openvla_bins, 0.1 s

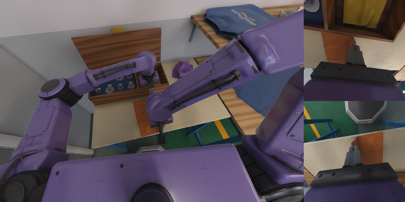R 45 117 504, 11 47 87, -97 25 -1, 2. L -3 -66 609, 11 47 88, 97 -25 1, 2. Base. Head -6 60. Camera 608, 0 -50 -87

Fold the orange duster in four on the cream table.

130 129 130 128 128 128 0 130 128 130 128 128 128 0 128 128 128 128 128
